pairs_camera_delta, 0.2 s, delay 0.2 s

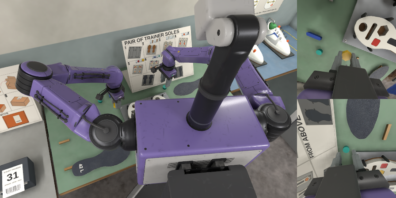R 98 -96 1234, -6 61 79, 56 68 -48, 35. L -166 24 1090, -5 61 79, 57 67 -47, 28. Base. Camera 968, 5 -61 -79

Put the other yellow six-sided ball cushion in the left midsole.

R: position x=+0 y=+6 z=+10 rotation rx=+0.3 ry=+0.0 rz=+0.0 | L: position x=+109 y=+25 z=-10 rotation rx=-0.7 ry=+5.6 rz=+7.1 grip=-28 | base forward=+0 left=+0 turn_left=+0.0
